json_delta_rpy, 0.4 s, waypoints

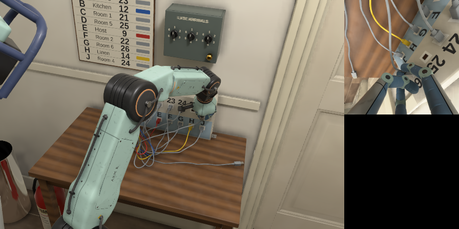R 596 -204 145, 45 1 -89, 89 0 45, 13, tips 0 25 109, 9 1 145, -10 2 145. Base. Camera -409 -289 843, 80 17 -57, 24 -97 6

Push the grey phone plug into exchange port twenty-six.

{"arm": {"position": {"x": 10.2, "y": 0.5, "z": 0.0}, "rotation": {"roll": 0.0, "pitch": -0.1, "yaw": 0.0}, "grip": 0.13, "thumb": {"thumb_x": 0.0, "thumb_y": 0.1, "thumb_z": -2.0}, "index": {"index_x": 0.0, "index_y": 11.1, "index_z": 3.6}, "middle": {"middle_x": 3.3, "middle_y": 9.1, "middle_z": 2.6}}, "base": {"forward": 0.3, "left": -0.2, "turn_left": 0.0}}
